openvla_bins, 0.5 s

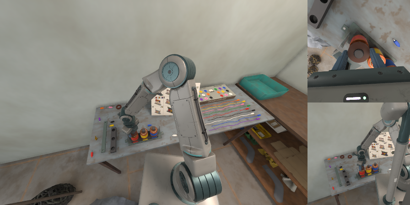R -146 209 724, -1 66 76, 53 -64 56, 55. Base. Head 6 49. Camera 810, 0 -66 -75

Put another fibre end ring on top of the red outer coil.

128 134 134 128 128 128 109 128 128 128 128 128
